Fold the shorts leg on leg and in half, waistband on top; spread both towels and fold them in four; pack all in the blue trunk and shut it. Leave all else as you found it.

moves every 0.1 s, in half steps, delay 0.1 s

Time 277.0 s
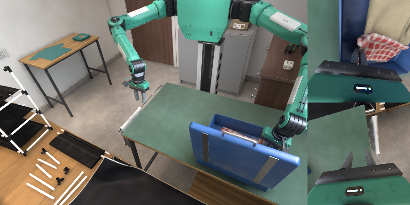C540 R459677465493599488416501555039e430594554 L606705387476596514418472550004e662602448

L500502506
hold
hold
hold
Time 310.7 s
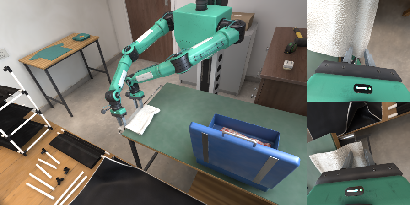C540 R424723459516592466424534555036e441646564 L447722501508596474416521550036e523631486

hold
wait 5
R504498502500500500497 L503498500500500500497
hold
R501498501500500500497 L503498500500500500497
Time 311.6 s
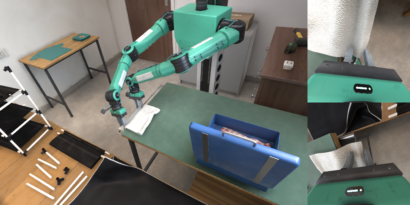C540 R424723459517592466424534555033e441646564 L447722500508596474416521550033e523631486

hold
R504498502500500500497 L503498500500500500497
hold
R503496500500500500497 L501498501500500500497
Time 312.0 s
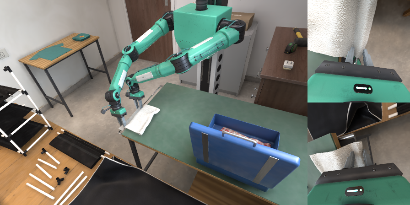C540 R424724459517592466424534555028e441646564 L447722500509596474416521550027e523631486

hold
R503496500501500501497 L503498500501500501497
hold
R504496502499500501497 L503496500500500500497
